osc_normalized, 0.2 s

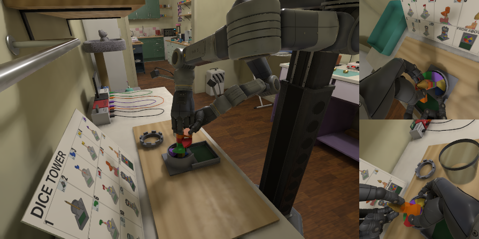R 421 -26 129, 78 47 -42, 33 -87 -36, 35, tips 17 13 125, 15 81 126, 6 43 74, -10 40 66, -21 39 59. L 452 1 167, -12 -23 -97, -44 -86 25, 19, tips 15 -29 124, 24 -63 125, 6 -63 125, -10 -40 64, -22 -39 58. Base. Camera 628 560 502, -27 -85 -46, -95 32 -4

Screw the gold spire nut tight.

[0.000, 0.000, 0.000, 0.000, 0.000, 0.000, 0.59, 0.000, 0.000, 0.000, 0.000, 0.000, 0.000, 0.000, 0.000, 0.000, 0.000, 0.000, 0.000, 0.000, 0.000, 0.000, 0.000, 0.000, 0.000, 0.000, -0.001, -0.126, 0.92, 0.000, 0.000, 0.000, 0.000, 0.000, 0.000, -0.005, 0.006, -0.002, 0.000, 0.000, -0.013, -0.001, -0.006, -0.011, 0.000, 0.000, 0.000]
